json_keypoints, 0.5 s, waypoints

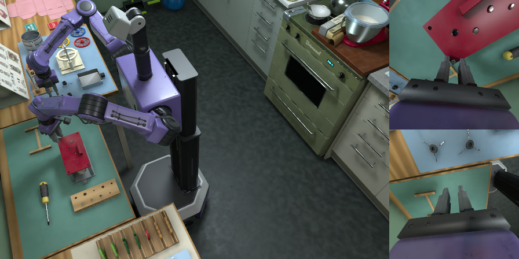R 439 -330 141, 0 0 -100, -100 0 0, 23. L 482 -70 113, 0 0 -100, 69 73 0, 24. Base. Camera 318 988 1309, -28 -54 -79, -90 44 1
{"right": {"points": [438.9, -330.8, 261.2, 460.2, -330.3, 141.2, 417.6, -330.5, 141.2]}, "left": {"points": [482.2, -70.4, 232.8, 497.4, -54.3, 112.9, 467.5, -85.9, 112.8]}, "base": [0.0, 0.0, 0.000]}

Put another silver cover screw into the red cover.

{"right": {"points": [438.6, -330.4, 261.4, 459.9, -330.0, 141.4, 417.3, -330.2, 141.4]}, "left": {"points": [477.4, 124.1, 251.7, 490.8, 141.2, 131.7, 463.9, 107.0, 131.7]}}
